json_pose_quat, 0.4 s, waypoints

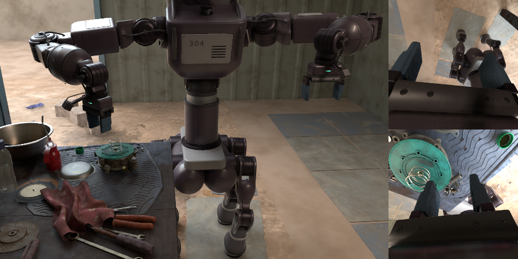R 505 -387 883, -1 0 -100, -68 -74 1, 50. L 553 337 985, 0 0 -100, 0 -100 0, 94. Camera 1677 -164 1341, -92 7 -38, 8 100 0
{"right": {"position": [0.505, -0.387, 0.883], "rotation": [0.002, 0.931, -0.364, -0.005], "gripper": 0.050}, "left": {"position": [0.553, 0.337, 0.985], "rotation": [0.000, 1.000, 0.000, 0.000], "gripper": 0.094}}

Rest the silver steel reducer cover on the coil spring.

{"right": {"position": [0.446, -0.454, 0.851], "rotation": [0.001, 0.992, -0.128, -0.003]}, "left": {"position": [0.553, 0.337, 0.986]}}
